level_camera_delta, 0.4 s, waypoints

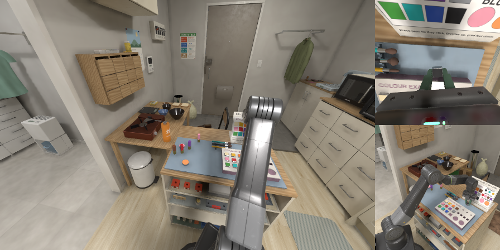R 436 570 664, 0 100 0, 100 0 -4, 25. Base. Camera 639, 0 53 85, 100 0 0

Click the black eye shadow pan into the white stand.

R441482357500515500475 B500500500
